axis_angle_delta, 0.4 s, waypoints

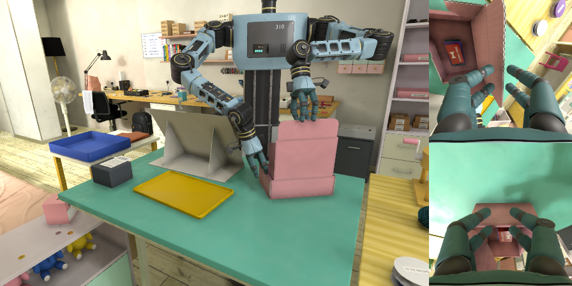R 443 -81 88, -3 31 -95, -99 -11 0, 30, tips 19 -23 131, 19 23 131, -19 23 131, -19 -23 131. L 496 54 288, 42 5 -90, 90 9 43, 20, tips 18 18 131, 19 -18 131, -19 -18 131, -19 17 131. Base. Camera 1327 -213 493, -95 -3 -32, -2 100 -3

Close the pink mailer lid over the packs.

right position: -0.1 0.4 -1.4; rotation: -0.02 -0.42 0.91 0.2; gripper: 2.9; thumb: 0.0 0.0 0.0; index: 0.0 0.0 0.0; middle: 0.0 0.1 0.0; ring: 0.0 0.0 0.0
left position: -0.2 0.0 -1.8; rotation: -0.50 -0.60 -0.62 0.1; gripper: 0.6; thumb: 0.0 -0.6 0.0; index: 0.0 0.7 -0.1; middle: 0.0 0.8 -0.1; ring: 0.0 -0.8 -0.1
base: 0.0 0.0 0.0
